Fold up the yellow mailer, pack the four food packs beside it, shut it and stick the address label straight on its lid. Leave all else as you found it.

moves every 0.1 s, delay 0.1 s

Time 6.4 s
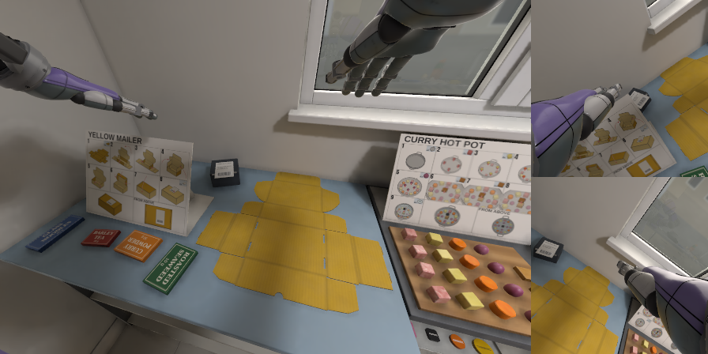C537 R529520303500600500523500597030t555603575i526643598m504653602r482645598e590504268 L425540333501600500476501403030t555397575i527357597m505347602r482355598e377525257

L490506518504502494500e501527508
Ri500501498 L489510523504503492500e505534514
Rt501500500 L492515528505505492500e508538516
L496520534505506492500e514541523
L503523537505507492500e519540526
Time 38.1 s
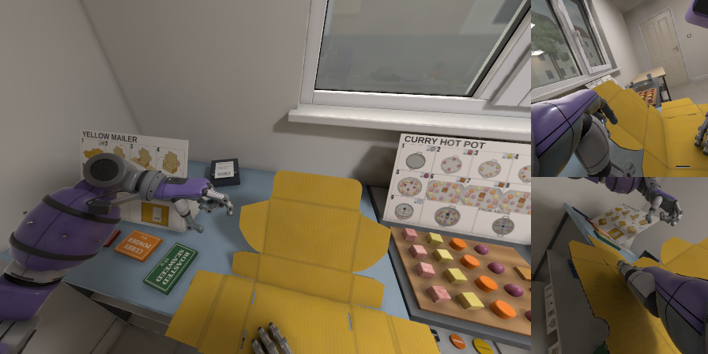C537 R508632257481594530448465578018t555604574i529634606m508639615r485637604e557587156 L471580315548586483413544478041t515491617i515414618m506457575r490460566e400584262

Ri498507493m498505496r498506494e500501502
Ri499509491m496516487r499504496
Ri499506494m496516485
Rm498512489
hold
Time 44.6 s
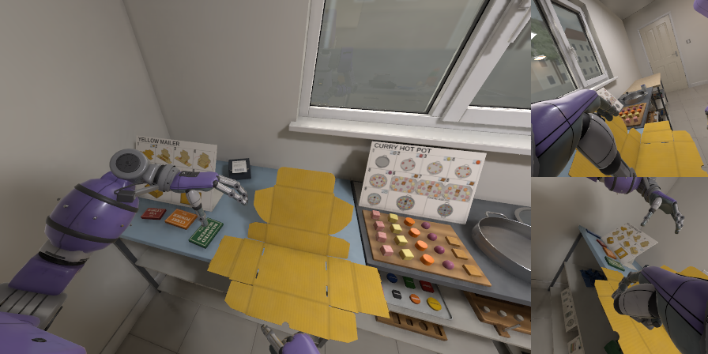C537 R510632267482595527447467578000t533580594i529611621m505540567r490536563e571595172 L473583326549586483414545477096t515512623i521395624m504394626r488393622e403584270

R520518509505508503500 L523528502505507507500t500489501i500515501m500511499r500511500
R531526513507511504500 L534540503507510510500t500487501i500514501m500511500r500511500
R533528514507512504500 L537543503507511512500t500486500i500510500m500513500r500511500
R531529511509512504500 L537543503507511512500t500493500m500511500r500511500
R527530507511511504500 L536543503508511512500t500494500m500505500r500504500
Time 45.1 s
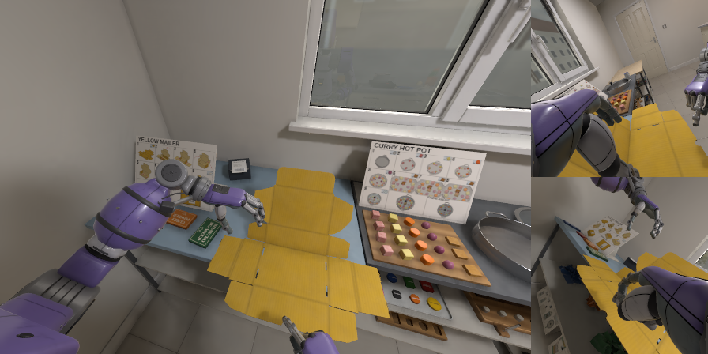C537 R523643273482590540463456582000t533578594i529610621m505540564r490537559e572592170 L487601327532594486405531495071t515497624i521412625m504409625r488408622e411587276

R517529497512508505500 L536543503508510511500r500504500
R506528486514505506500 L537544503508510511500t500492500i500504500m499500500
R499527481516503505500 L537543503508510511500t500498500i500501500m500501500
R495526482516501505500 L535542502508510511500m500502500
R495525490513500504500 L527539502506508509500i500498500
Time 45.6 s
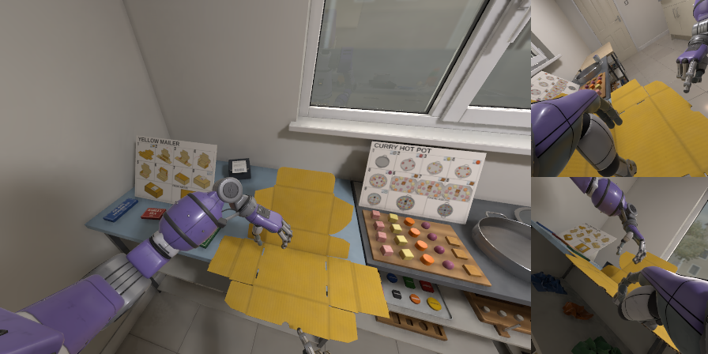C537 R528657269479575563477434571000t533578594i529610621m505540564r490537559e568593168 L506625329509599495402510517060t515490624i521416625m504413625r488414622e429591285

R499524501510500503500 L516535501504505505500
R501523509507500503500 L506532500502502502500t500501500
R501523511506500502500 L502532500
R500517508504500501500 L500525500
R500508504
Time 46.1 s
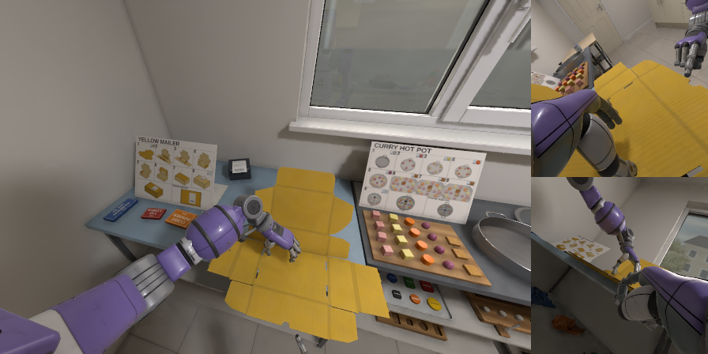C537 R528670271476562574481422559000t533578594i529610621m505540564r490537559e563601179 L512644330502600499403502524062t515492624i521415625m504414625r488414622e439593286

R501502501500500500500 L500502500
hold
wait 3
L500499501
hold
hold
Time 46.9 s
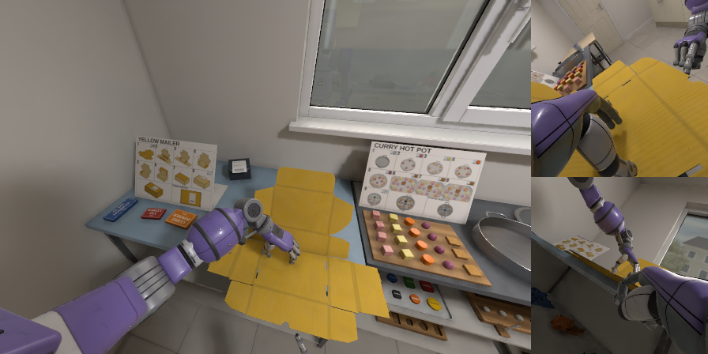C537 R528671272476562575481421559000t533578594i529610621m505540564r490537559e563603181 L512645330502600499403502524062t515492624i521415625m504414625r488414622e440594285

hold
R502500509 L500506500
R504499517 L500512500
R503492515 L500516500
R502484508499500500500 L500514500
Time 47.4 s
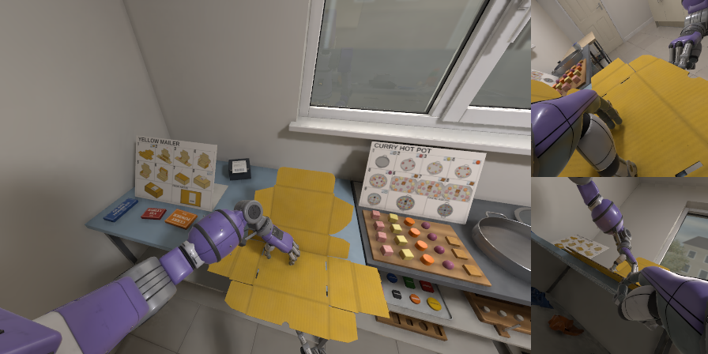C537 R529670276476562575481421559000t533578594i529610621m505540564r490537559e563604183 L512648330502600499403502523062t515492624i521415625m504414625r488414622e441594285

R502475504497500499500 L499512498
R502469505495500498500
R503466508491500497500 L497511499t499498501
R504466511488500497500
R505468514486500496500 Lt498497501
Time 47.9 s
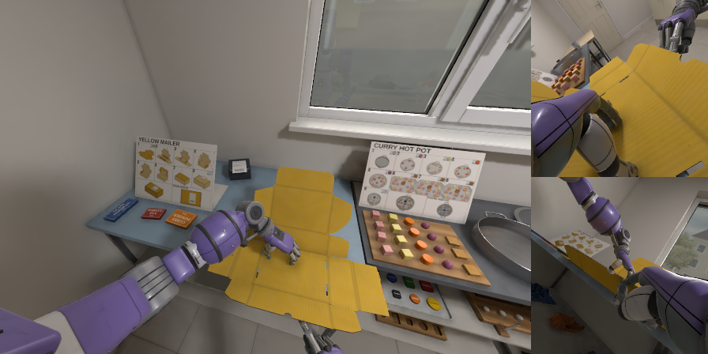C537 R530656279478571567478430567000t533578594i529606623m505540564r490537559e568598176 L513649331501600500403501523064t516493624i521414625m504414625r488414622e442594286

R505471516485500495500i499505498
R506474519483500495500
R506478521483500495500i499507497 Lt498497500i501500500
R506482523483501494500i499508497 Lt498497500
R506486524483501494500i499509497
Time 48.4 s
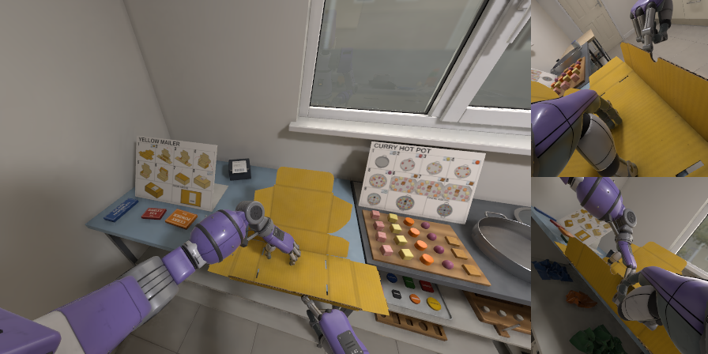C537 R534644287486590542471456585000t533578594i529604623m505540564r490537559e573597177 L513649331501600500403501523064t516493624i521414625m504414625r488414622e442594286

R507491525483501495500i500512496 Lt497497500
R507495526483500495500i499512495 Lt497497501i500501500m501501501
R506499526483500495500i499511495
R505503526484501495500 Lt497496501
R504508524485501495500i499506497 Lt497496500
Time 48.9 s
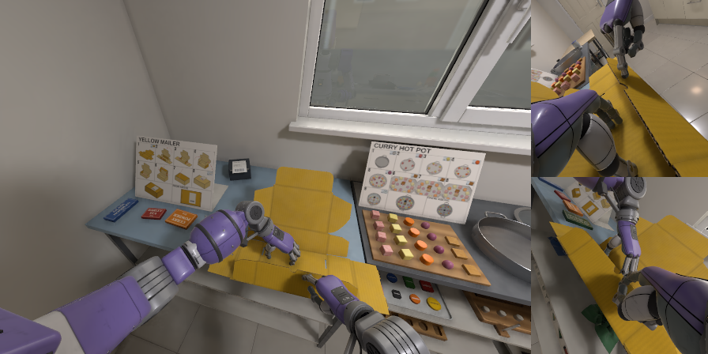C537 R537641298495599512468487594000t533578594i529613620m505540564r490537559e575604198 L512649331501600500403501523063t515493625i521415625m504414625r488414622e442594286

R504511520488501496500i499506497
R502511512492500497500i498503499 Lt500498500i500502500m500501500
R501510505i498504499 Lt502493500i499504500m500501500
R499503494500501499500i498503500
R497495484504502501500i499502500 Lt503493500i500502500
